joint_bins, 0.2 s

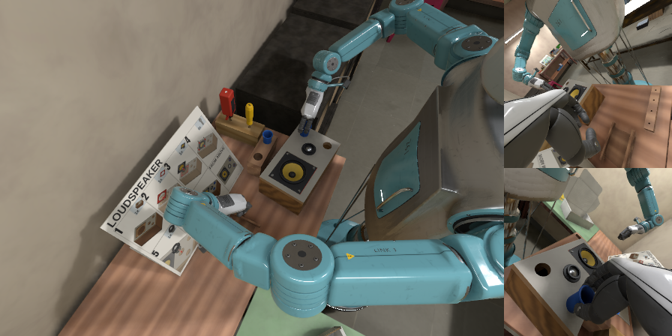R joints 71 67 -92 113 102 -41 -49, 376 -214 963, 2 4 -100, 16 99 4, 24, tips 16 26 124, 22 65 125, 4 65 125. L joints 95 25 -120 52 -34 82 64, 501 201 1003, 0 0 -100, 63 78 0, 5, tips 17 -33 107, 18 -61 108, 6 -44 74. Torso joints 401. Base. Camera 378 436 1734, 15 -48 -87, -95 -30 0

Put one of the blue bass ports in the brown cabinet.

121 124 127 121 127 134 122 23 128 128 128 128 128 128 128 128 128 128 128 128 128 128 128 128 12 128 128 128 128 128 128 128 128 128 128 128 128 128
